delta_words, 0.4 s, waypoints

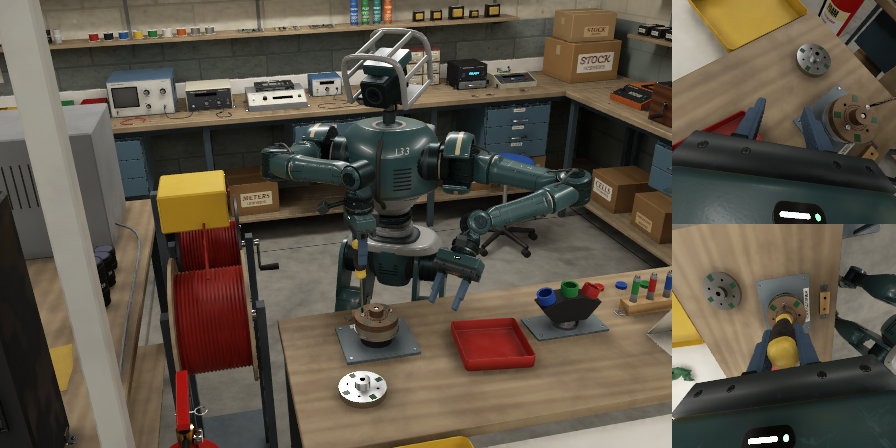R 35 707 1355, 0 100 0, -27 0 96, 29. L 232 803 1295, -43 71 -56, -79 0 61, 50. Base. Camera 962, -1 42 91, 100 3 0

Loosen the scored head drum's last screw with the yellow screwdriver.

R right 1 away 2 cw 54 close 29 L right 0 B500500500
